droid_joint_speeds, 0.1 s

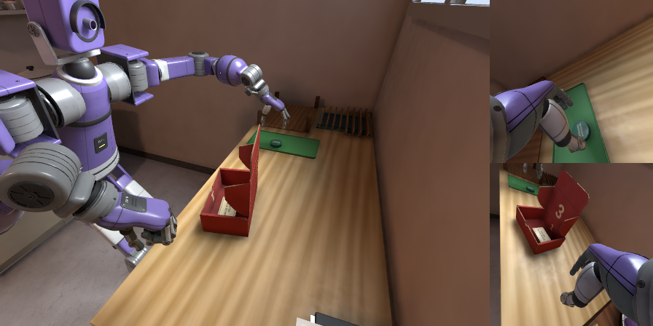R joints 108 73 -72 111 92 -67 -4, 488 -262 993, -6 -6 -100, 75 66 -9, 25, tips 15 19 124, 15 74 126, 6 44 74, -10 40 66. L joints 108 76 -83 98 66 -58 39, 552 414 939, -2 -1 -100, -98 -19 2, 70, tips 15 -4 125, 21 -89 126, 4 -90 125, -13 -90 122. Torso joints 402. Base. Camera 756 -445 1372, -30 75 -59, 93 36 -2

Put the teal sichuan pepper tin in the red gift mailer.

[0.00, 0.00, 0.00, 0.00, 0.00, 0.00, 0.00, 0.74, 0.000, 0.000, 0.000, 0.000, 0.000, 0.000, 0.000, 0.000, 0.000, 0.000, 0.000, 0.000, -0.03, -0.04, 0.04, -0.29, 0.13, 0.11, -0.27, 0.27, 0.000, 0.000, 0.000, 0.000, 0.000, 0.000, 0.000, 0.000, 0.000, 0.000, 0.000, 0.000, 0.000, 0.000, 0.000, 0.00]
